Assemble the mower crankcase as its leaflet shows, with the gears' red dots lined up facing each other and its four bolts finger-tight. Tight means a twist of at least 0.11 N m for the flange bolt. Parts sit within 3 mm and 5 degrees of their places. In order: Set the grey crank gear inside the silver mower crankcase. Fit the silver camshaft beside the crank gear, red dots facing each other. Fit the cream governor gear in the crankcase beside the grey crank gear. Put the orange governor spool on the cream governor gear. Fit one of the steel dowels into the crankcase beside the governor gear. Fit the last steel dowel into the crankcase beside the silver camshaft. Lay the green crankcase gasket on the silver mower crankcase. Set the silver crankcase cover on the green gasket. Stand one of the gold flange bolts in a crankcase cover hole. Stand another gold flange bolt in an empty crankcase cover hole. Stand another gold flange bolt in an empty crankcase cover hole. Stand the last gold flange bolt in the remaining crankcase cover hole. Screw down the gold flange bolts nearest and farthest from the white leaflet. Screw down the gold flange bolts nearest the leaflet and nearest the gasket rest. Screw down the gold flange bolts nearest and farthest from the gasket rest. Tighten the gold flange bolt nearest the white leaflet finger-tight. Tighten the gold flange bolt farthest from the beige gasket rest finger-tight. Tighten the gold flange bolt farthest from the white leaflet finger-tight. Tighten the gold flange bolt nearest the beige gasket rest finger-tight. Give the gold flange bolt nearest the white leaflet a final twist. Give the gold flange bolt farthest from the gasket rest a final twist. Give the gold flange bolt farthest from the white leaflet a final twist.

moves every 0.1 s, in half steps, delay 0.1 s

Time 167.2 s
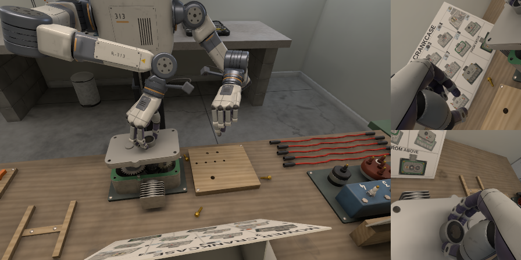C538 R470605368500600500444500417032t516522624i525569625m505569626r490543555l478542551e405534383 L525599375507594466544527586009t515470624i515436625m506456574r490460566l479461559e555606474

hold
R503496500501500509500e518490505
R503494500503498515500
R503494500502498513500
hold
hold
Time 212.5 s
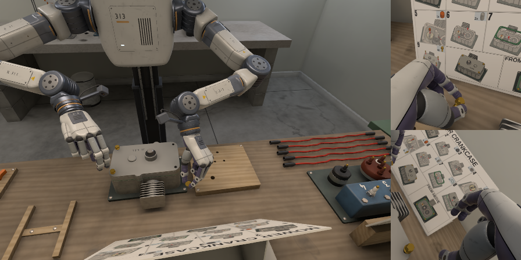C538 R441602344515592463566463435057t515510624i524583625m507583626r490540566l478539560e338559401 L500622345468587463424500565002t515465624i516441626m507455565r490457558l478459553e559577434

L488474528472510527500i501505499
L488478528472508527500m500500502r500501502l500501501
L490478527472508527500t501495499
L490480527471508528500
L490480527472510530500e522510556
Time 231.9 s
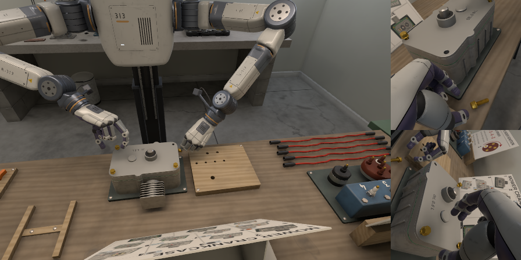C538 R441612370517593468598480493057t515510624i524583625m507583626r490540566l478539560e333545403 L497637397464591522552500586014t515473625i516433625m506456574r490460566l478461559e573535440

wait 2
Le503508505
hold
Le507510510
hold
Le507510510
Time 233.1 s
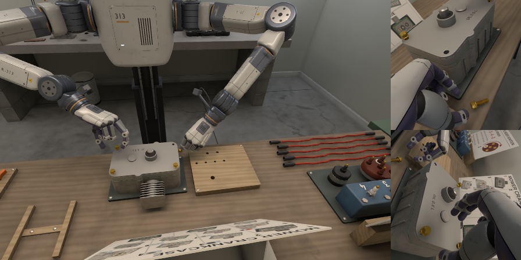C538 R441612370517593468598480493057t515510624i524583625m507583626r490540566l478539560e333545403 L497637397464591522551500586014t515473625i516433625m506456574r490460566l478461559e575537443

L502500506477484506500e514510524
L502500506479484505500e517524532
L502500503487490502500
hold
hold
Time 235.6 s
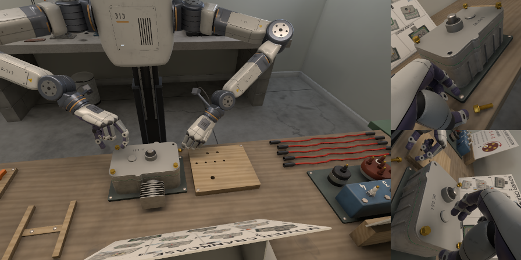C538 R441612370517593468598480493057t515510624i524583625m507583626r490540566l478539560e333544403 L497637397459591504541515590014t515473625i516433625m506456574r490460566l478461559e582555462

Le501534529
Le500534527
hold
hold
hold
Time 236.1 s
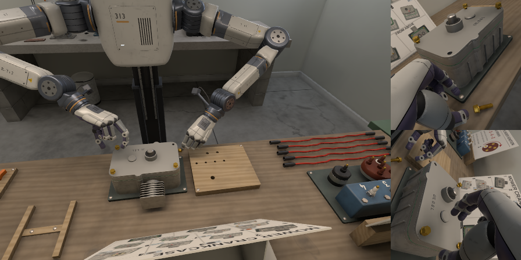C538 R441612370517593468598480493057t515510624i524583625m507583626r490540566l478539560e333544403 L497637397459591504542515590014t515473625i516433625m506456574r490460566l478461559e582561467

L488514504512508496500
L479526508524514496500
L476534507524514496500
L480538507515510497500
L487536506508506497500
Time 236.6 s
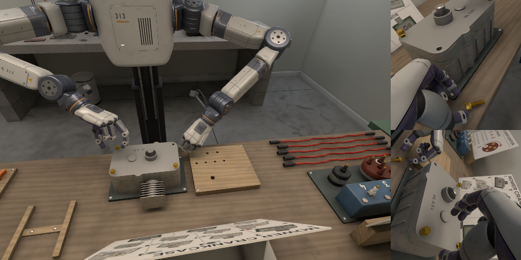C538 R441612370517593468598480493057t515510624i524583625m507583626r490540566l478539560e333544403 L493642399463591519549502587014t515473625i516433625m506456574r490460566l478461559e579560456

L496526505
L500514503
hold
hold
Lt499501499
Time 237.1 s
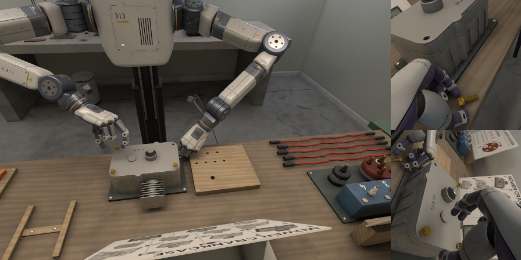C538 R441612370517593468598480493057t515510624i524583625m507583626r490540566l478539560e333544403 L492646399464591521550500587014t516473625i516433625m506456574r490460566l478461559e578562455

L498502501
hold
L500500500i499499500
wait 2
Lt500497500i500505500
hold
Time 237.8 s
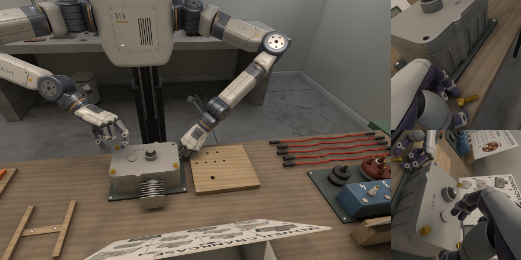C538 R441612370517593468598480493057t515510624i524583625m507583626r490540566l478539560e333544403 L492646399464591521550500587014t515474624i515434626m506456574r490460566l478461559e578562455

Lt500497501i500505500
Lt500497501i501506500
Lt500496500i501505500
Lt500495500i501506500
Lt500494500i501506500
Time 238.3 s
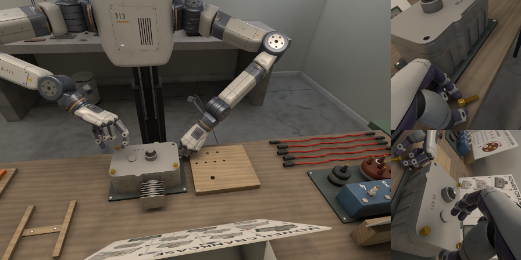C538 R441612370517593468598480493057t515510624i524583625m507583626r490540566l478539560e333544403 L492646399464591521550500587005t515469625i516442626m506456574r490460566l478461559e578562455

Lt500498499i500503499
Lt500494498i501506497m500500499r500500499l501500499
Lt500492497i501508496m500500497r500500497l501500497
Lt500494498i501505498
Lt500495499i500504499m500500497r500500497
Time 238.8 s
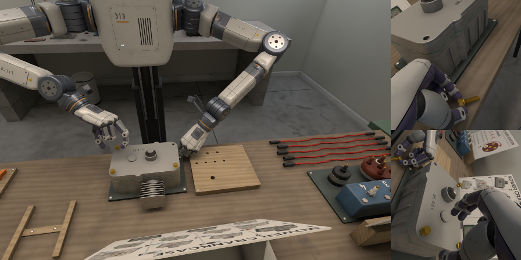C538 R441612370517593468598480493057t515510624i524583625m507583626r490540566l478539560e333544403 L492646400464591521550500587003t515468624i516443625m506456572r490460563l479461557e578562455

Lm500500497r500500497l500499498
Lt500496499m500500497r500499498
Li501505499
hold
hold
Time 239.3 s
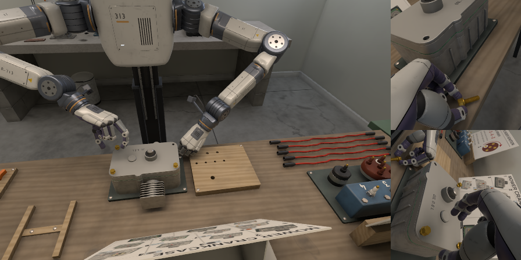C538 R441612370517593468598480493057t515510624i524583625m507583626r490540566l478539560e333544403 L492646399464591521550500587003t515468624i516443626m506456568r490459561l479460555e578562455

L500488500
L500474500
L499450498498502497500
L496428498495506493500
L494408495490512485500
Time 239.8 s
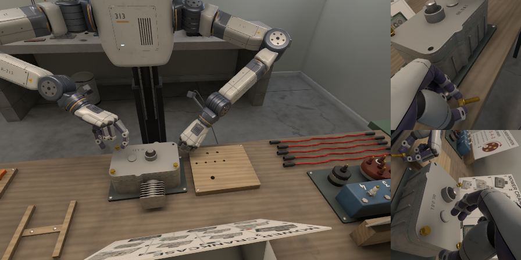C538 R441612370517593468598480493057t515510624i524583625m507583626r490540566l478539560e333544403 L492637399466592520552500586003t515468624i516443626m506456568r490459561l479460555e579558457

R500500500 L493398493486516480500e506456498
L491394491482520478500t500495499i501506498e504450492
L491398491482520478500t500494499i501507498m500500499r499499499l500500499
L491408491481520477500t500493498i501508497m500500498r499499498
L491420491481520477500t500492498i501509497m500500497l500499498
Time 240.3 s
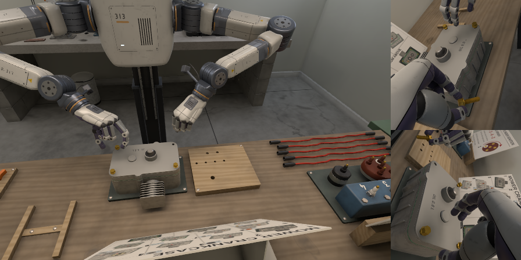C538 R441612370517593468598480493057t515510624i524583625m507583626r490540566l478539560e333544403 L491612397486599510564501576003t515468624i516443626m506456567r490458560l478460554e581547456

L491438491481522477500r500499498
L490454492479522478500t501492498m500500498r500499498
L491472491477522477500t501495499i501505499r500500499
L491486491475522478500m500500501r500501501l501501501
L491498491475522481500m500500502
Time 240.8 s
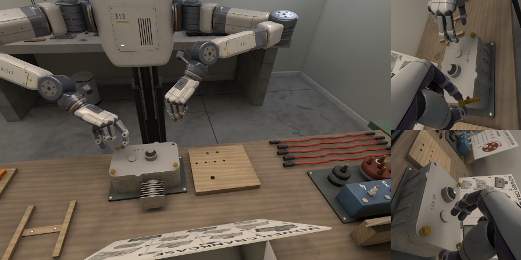C538 R441612370517593468598480493057t515510624i524583625m507583626r490540566l478539560e333544403 L490601394507599491578501563003t515468624i516443626m506456565r490458558l478459553e579542451

L493500493475524481500i501506498r500500502
L493502493472522481500
L493502493470522482500e496498491
L494504495471522483500e497502495
L495502493470524485500
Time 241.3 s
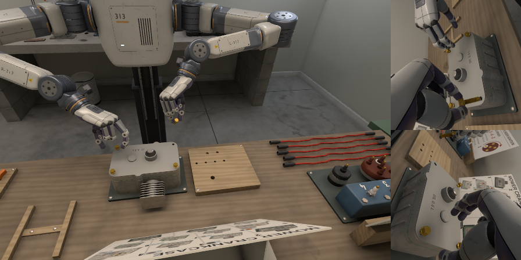C538 R441612370517593468598480493057t515510624i524583625m507583626r490540566l478539560e333544403 L488601391517593467588501548003t515468624i516443626m506456567r490458560l479460554e578543448

L495506493469524487500
L495508493469522487500
L495512493470522489500
L495514493469522490500
L497520492467522491500
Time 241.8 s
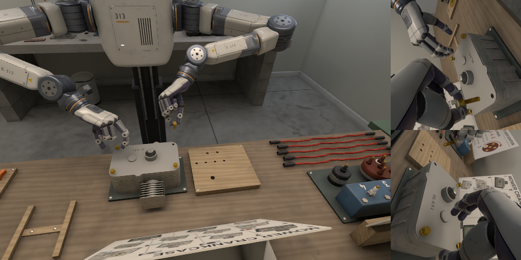C538 R441612370517593468598480493057t515510624i524583625m507583626r490540566l478539560e333544403 L487602388518578440596500529003t515468624i516443626m506456567r490458560l479460554e578547449

L497522492468522493500
L499524491468522493500
L499528491469520495500
L498540494478516496500
L500546497486510498500
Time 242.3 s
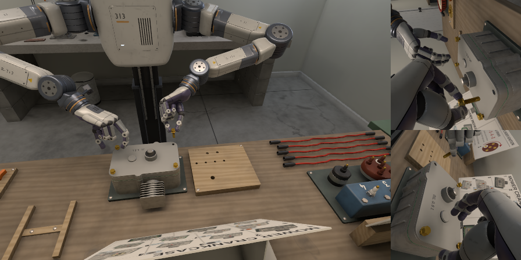C538 R441612370517593468598480493057t515510624i524583625m507583626r490540566l478539560e333544403 L486609385508557418600500510003t515468624i516443626m506456567r490458560l479460554e579557456

L499532498494504499500
hold
hold
hold
L500504503501500504500
L500510503503500508500
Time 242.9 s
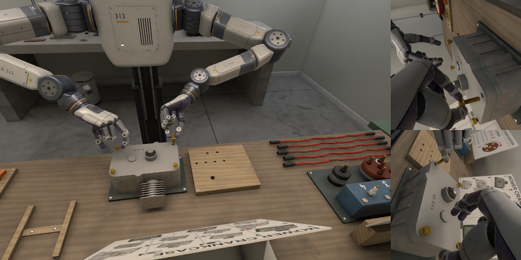C538 R441612370517593468598480493057t515510624i524583625m507583626r490540566l478539560e333544403 L486613385507555417600500508003t515468624i516443626m506456567r490458560l479460554e579561457

L501514502503500508500
L500512500
hold
hold
Lm500501501l500500501
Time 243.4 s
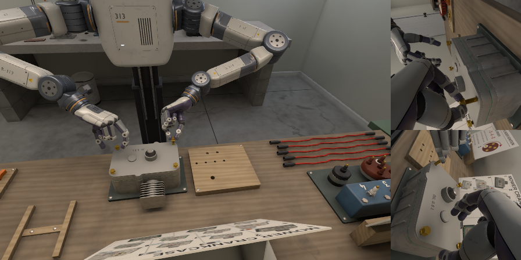C538 R441612370517593468598480493057t515510624i524583625m507583626r490540566l478539560e333544403 L486616385504557418600504508000t516465624i517446625m506456567r490458560l479460554e579562458

hold
hold
L500512500
L500524500
L500526500
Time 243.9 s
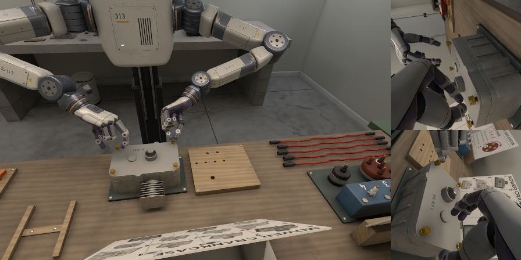C538 R441612370517593468598480493057t515510624i524583625m507583626r490540566l478539560e333544403 L486617386504557418600504508000t516463623i517449624m506457568r490458560l479460555e579564459

L500518500t499498501i499500501m500500506r500502506l500501505e498506497
hold
Lt501497501i500501501
Lt501495500
Lt502497500
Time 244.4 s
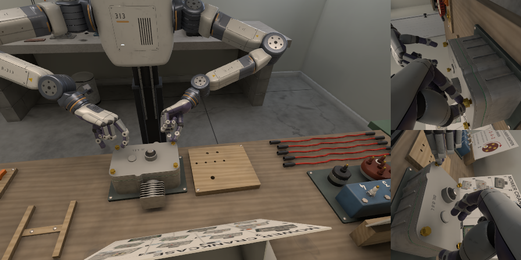C538 R441612370517593467598480493057t515510624i524583625m507583626r490540566l478539560e333545403 L485618386504555417600504507000t514462625i517450625m506457574r490460566l479461560e578564458

Lt502493498i501505499m500500499r500499499l500500499
L502510499t502495498i501503499
L500502500t502500499i500496500m499500500
L500496500t502507500i499489501m500500501r500500501l501500500
L499492498t501509500i498487500
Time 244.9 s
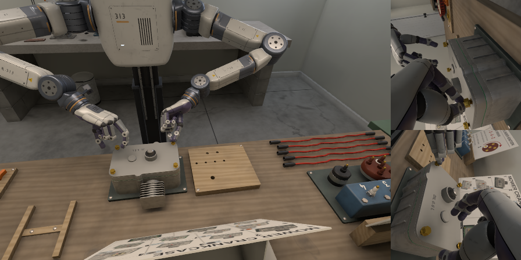C538 R441612370517593468598480493057t515510624i524583625m507583626r490540566l478539560e333545403 L485618386504556417600504508000t514462624i517449625m506457573r490459565l478461559e579563458

L500480503t501509500i498487500
L500464510t500505500i499494500
L499462513i500498500
hold
L500494503
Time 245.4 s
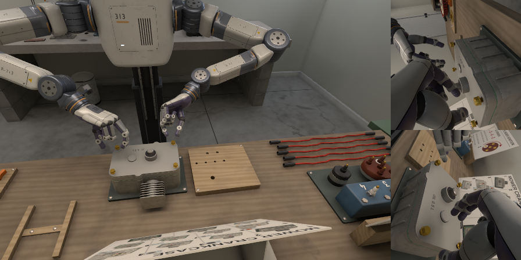C538 R441612370517593468598480493057t515510624i524583625m507583626r490540566l478539560e333544403 L485612387504556418600503508010t515471624i515436625m506456574r490460566l479461559e580560459

Lt500499500
hold
hold
Lt500504501i500494502m500500504
Lt500517502i500483502m499496521
Lt500531501i502469501m498474543
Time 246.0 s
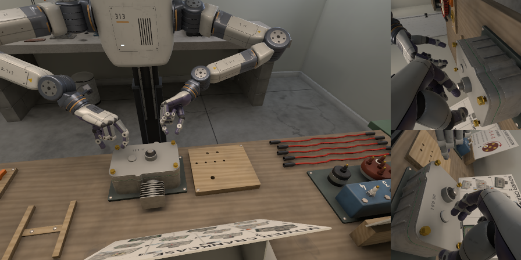C538 R441612370517593468598480493057t515510624i524583625m507583626r490540566l478539560e333544403 L485612388504557418600503508013t515472625i515433626m506457577r490460566l479461559e580560459

Lt500535498i505467498m498447545
Lt500527496i506475496m500448528
Lt500514497i506488497m502462508
Li504496499m502482500
hold
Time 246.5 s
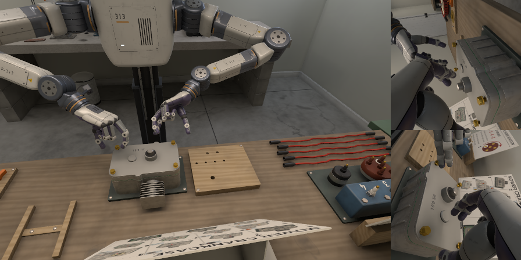C538 R441612370517593468598480493057t515510624i524583625m507583626r490540566l478539560e333544403 L485612388504557418600503508096t515511623i522397625m505399626r490460566l479461559e580560459

hold
R500502503503486500500t500512501i500489500m500489500 L500498493506488501500t500485502i500512501m500511500
R502502506506474501500t500513501i500488500m500488500 L498496487510476503500t500484501i500512501
R498498497505474504500t500512500i500488500m500487500e531418478 L499496484511474505500t500486501i500512500m500511500
R497498495503478505500t500511500i500492500m500494500e521464488 L500498486511476505500t500490500i500510500m500511500
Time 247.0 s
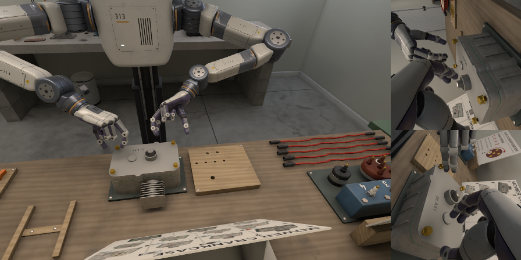C538 R441612371520594472598481504037t515521625i524573626m507572626r490540566l478539560e337534400 L485611386512560421598504518078t515498625i523406626m506404626r490460566l479461559e578561455

R499500498503478505500t500504500i500494500m500494500 L501498487511478505500t500487500i500511500m500512500
R499500506504476502500t500504500i500495500m500495500 L498496490511476505500t500487500i500512500m500512500
R498500504507470503500t500504499i499496500m500496499l501500499 L497494485512472504500t500490500i500511500m500512500
R498500504507466503500t501517495i499491498m499492497r500500498l501500498e502542496 L497494482513468505500t500491500i500512500m500512500e475506454
R500500503506462505500t500501500i500499500m500499500r501500500l501500500 L501496477515464507500t500491500i500512500m500513500
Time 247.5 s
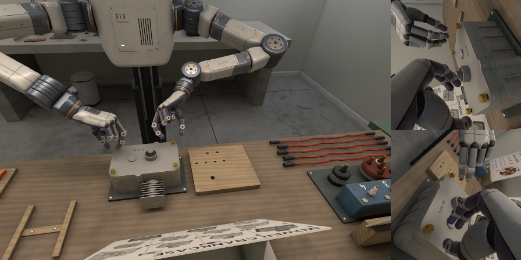C538 R440612371522596480595484525019t515530624i524564626m507564625r490540566l479539560e337541399 L486611383526568432592505540045t515482625i523423626m506422626r490460566l479461559e573563446

R501500502506462505500m500501501r500500501 L502498479516464509500t500490500i500511500m500513500
R502500503505462507500l500500501 L502496479514464510500t500496500i500506500m500506500
R501500504505462507500 L501496480512464511500t500496500i500504500m500504500
R501500504505462507500 L499496478512464511500t500495499i500503499m500503499
R500500503505464507500e537502476 L502498479512464511500t501486496i499507498m500507497r500500497l500500498
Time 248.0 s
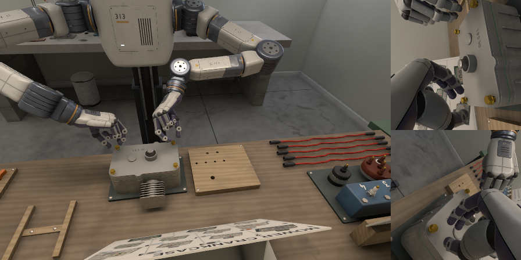C538 R440612372522597490585486551019t515530625i524563626m506563626r490540566l479539560e341545396 L487610379537578449576506564023t515473625i523435626m506434626r490460566l479461559e568566438

R500502503503464508500 L502498479511464512500t500499500i501500500m500501500r500501500l500500501
R501502502503462508500 L502500479509464513500i500498501r500500501l500500501
R502502503504464509500 L502500479508464514500r500500501e476508476
R501502504502464510500 L505500479508464514500i500499500
R501502504501464509500 L505498479506464515500
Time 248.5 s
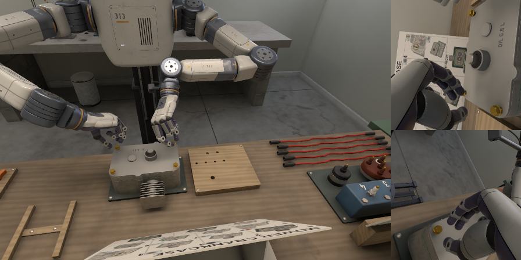C538 R440613374517598500564489576019t515530625i524563626m506563626r490540566l479539560e351546390 L487610374541586470551506586018t515470624i523436626m506437625r490460566l479461560e561568431

R501502504500462507500 L503500480506464515500
R501502504501462509500e549494480 L502500479506464515500
R501502504500462510500 L505502479504464517500
R502502503499464508500 L505502479503464518500
R502502503499464508500 L506502481501464516500
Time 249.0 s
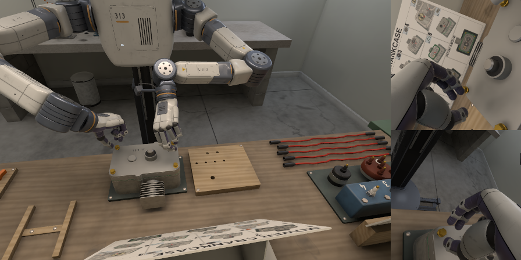C538 R440613375508600505534492594019t515530625i524563626m506563626r490540566l479539560e365546385 L488611369534593488518506598019t515470625i524436625m506437625r490460566l479461560e555573427

R502502506499464508500 L505502482501464516500
R501502504499466508500e544490489 L505504482500464517500e484510491
R500502503499478506500 L506504481497464517500
L506502481496464515500
L505504482497464517500
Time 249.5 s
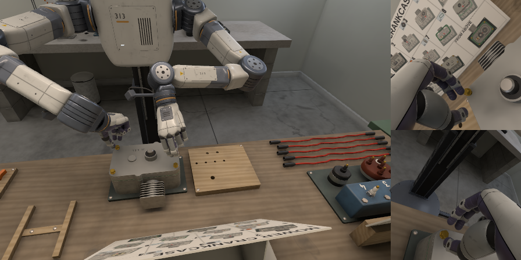C538 R440614376501600505510494599019t515530625i524563626m506563626r490540566l479539560e372544383 L489612365523597496488506599019t515470625i524436625m506437625r490460566l479461560e551575425

L503504483495464518500
R500500500 L505506482494464516500
L506506481493464515500
L507506483493464515500
L507504485493468515500
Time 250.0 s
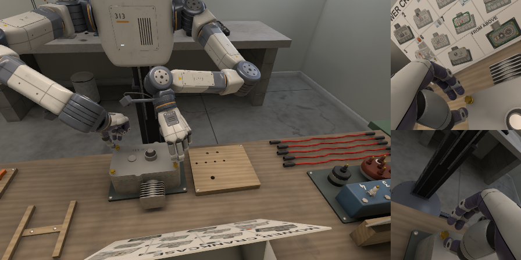C538 R440614376501600505510495599019t515530625i524563626m506563626r490540566l479539560e373544383 L490613360508600497454506589019t515470625i524436625m506437625r490460566l479461560e546581424

L501504492497480510500
hold
hold
hold
R500514500 L502514499e504498502
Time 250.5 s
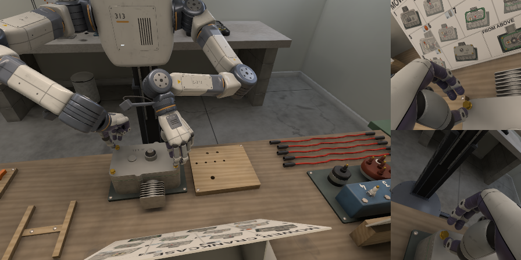C538 R440614376501600505510495599019t515530625i524563626m506563626r490540566l479539560e373544383 L490614359503600496443505582019t515470625i524436625m506437625r490460566l479461560e545582424

R500528500 L502528499
R500534500 L500532500
R500526500 L500526500
R500520500 L500520500
R500516500 L501516502
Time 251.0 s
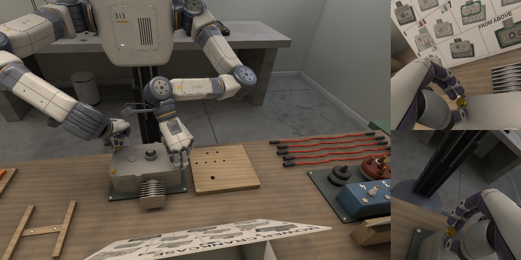C538 R440620376501600506510494599019t515530625i524563626m506563626r490540566l479539560e374548383 L490620358503600496444505582019t515470625i524436625m506437625r490460566l479461560e545584426

R500510500 L500510500
hold
hold
Rt500501500
hold
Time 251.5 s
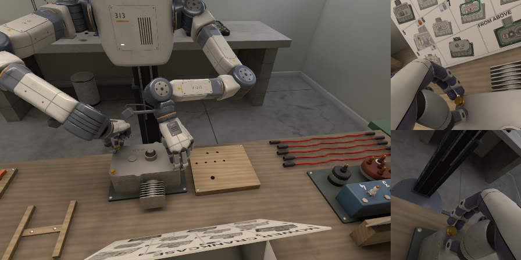C538 R440620376501600505510495599019t515529624i524563626m506563626r490540567l479539560e374548383 L490620359502600496444505582019t515471625i524436625m506437625r490460566l479461560e545584426

Rt500505500i500494500m500494500 Lt500494500i500505500m500505500
hold
R500510500503502500500t500505500i500494500m500494500 L502508499499502498500t500494500i500505500m500506500
Ri500498500m500499500 Lt500497499i500501500m500502499
R499510498501504502500t500504499i499496499m500497499r500500499l500500499 L500508497500504500500t501493498i499503499m500504498r500500499l500500498
